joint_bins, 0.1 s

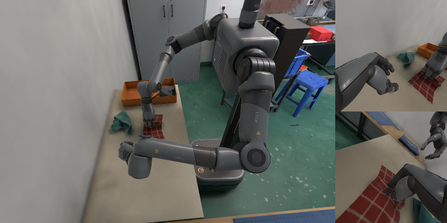R joints 59 32 -79 91 84 -43 -32, 490 83 33, 0 0 -100, -8 100 0, 0, tips 17 36 124, 24 51 125, 6 53 125, -13 48 121. L joints 7 57 -5 96 98 -62 0, 544 308 141, -19 -61 -77, -96 29 1, 34, tips 16 -21 124, 26 -72 124, 6 -72 125, -15 -72 121. Torso joints 713. Base. Camera 376 719 780, 2 -70 -71, -100 2 -4

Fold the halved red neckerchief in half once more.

131 134 131 136 129 123 132 0 128 128 128 128 128 128 128 128 128 128 128 128 128 128 128 128 128 128 128 89 128 128 128 128 128 128 128 128 128 128 128 128 128 128 128 128
